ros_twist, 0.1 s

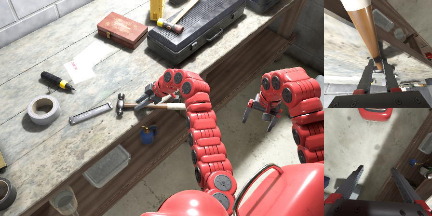R 632 81 110, 0 0 -100, 0 100 0, 80. L 594 546 20, -17 60 -78, -95 -32 -4, 24. Camera -78 172 1045, 55 22 -81, 40 -92 2

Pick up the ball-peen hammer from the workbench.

right_twist: {linear: {x: 0.000, y: 0.000, z: 0.000}, angular: {x: 0.00, y: 0.00, z: 0.00}}
right_gripper: {position: 0.080}
left_twist: {linear: {x: 0.013, y: 0.004, z: -0.001}, angular: {x: -0.02, y: 0.00, z: -0.60}}
left_gripper: {position: 0.000}
